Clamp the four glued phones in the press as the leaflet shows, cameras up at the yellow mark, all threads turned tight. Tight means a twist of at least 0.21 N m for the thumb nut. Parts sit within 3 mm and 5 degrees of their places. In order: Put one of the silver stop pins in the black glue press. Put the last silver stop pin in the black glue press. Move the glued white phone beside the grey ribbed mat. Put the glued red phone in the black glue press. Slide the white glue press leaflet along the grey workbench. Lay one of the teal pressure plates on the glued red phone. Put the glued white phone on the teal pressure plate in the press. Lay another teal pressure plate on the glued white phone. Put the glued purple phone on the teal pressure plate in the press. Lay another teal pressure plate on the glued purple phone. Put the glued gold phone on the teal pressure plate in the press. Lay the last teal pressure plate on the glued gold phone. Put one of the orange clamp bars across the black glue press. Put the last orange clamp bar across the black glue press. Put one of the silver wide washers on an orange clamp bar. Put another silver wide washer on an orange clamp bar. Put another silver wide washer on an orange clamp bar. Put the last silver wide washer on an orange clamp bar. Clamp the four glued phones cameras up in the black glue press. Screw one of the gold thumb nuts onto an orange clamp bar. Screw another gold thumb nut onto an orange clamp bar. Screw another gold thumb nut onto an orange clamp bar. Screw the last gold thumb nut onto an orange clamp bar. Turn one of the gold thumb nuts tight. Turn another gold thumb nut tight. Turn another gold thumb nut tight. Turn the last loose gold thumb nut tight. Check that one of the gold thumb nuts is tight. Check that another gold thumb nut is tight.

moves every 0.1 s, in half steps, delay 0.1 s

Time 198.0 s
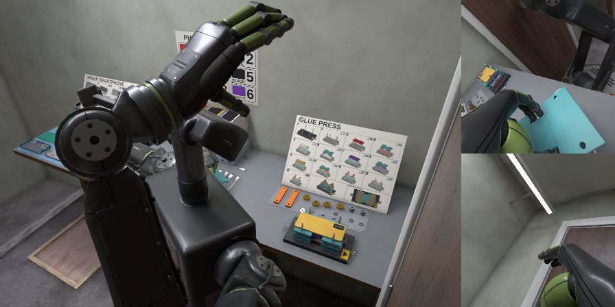C534 R506536354572539557533408522096t515488623i521606624m504606625r487607622l472604602e488601284 L471705514500600500454500589051t515489624i524423625m506422625r490457556l478458551e400653503

L613480426499532498500
L613480426499532498500
L615480425500534500500
L615480425500534500500
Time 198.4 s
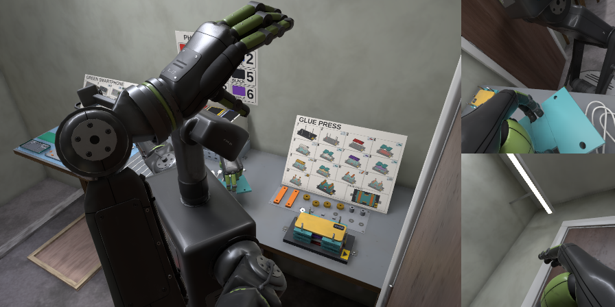C534 R506536354572539557533408522096t515488623i521606624m504606625r487607622l472604602e488601284 L494701498499600500478500597051t515489624i524423625m506422625r490457556l478458551e421643518

L615480425499532498500e647444541
L614480428499532498500e654446525
L614478428502532499500e658454508
L615480425502532499500e660466492
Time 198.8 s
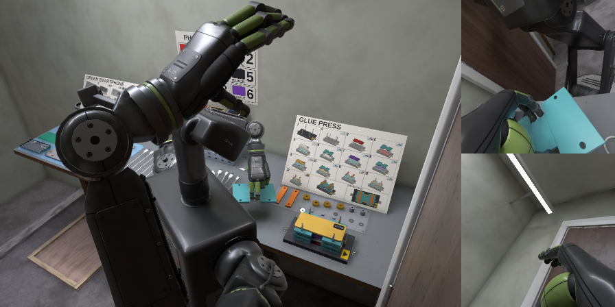C534 R506536354572539557533408522096t515488623i521606624m504606625r487607622l472604602e488601284 L518698482499600500502500600051t515489624i524423625m506422625r490457556l478458551e454632524

L615480425499532498500e654474475
L615480425499532498500e651484460
L615478425500532497500e644488445
L613478426500532497500e640496430
